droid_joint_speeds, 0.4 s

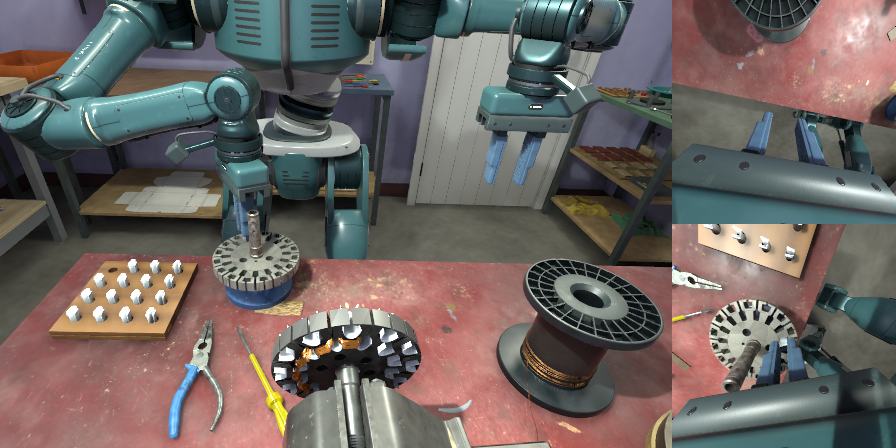R joints 53 26 -75 121 -121 104 146, 321 -54 93, 3 -1 -100, -86 -51 -2, 11. L joints 75 83 -73 128 -90 94 -136, 332 340 206, -1 1 -100, 0 -100 -1, 33. Torso joints 390. Base. Camera 844 77 432, -85 3 -53, 0 100 4

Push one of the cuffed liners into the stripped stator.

[-0.03, 0.02, 0.00, -0.05, 0.01, -0.05, -0.06, 0.94, 0.00, 0.00, 0.00, 0.00, 0.00, 0.00, 0.00, 0.70, 0.000, 0.000, 0.000, 0.000]
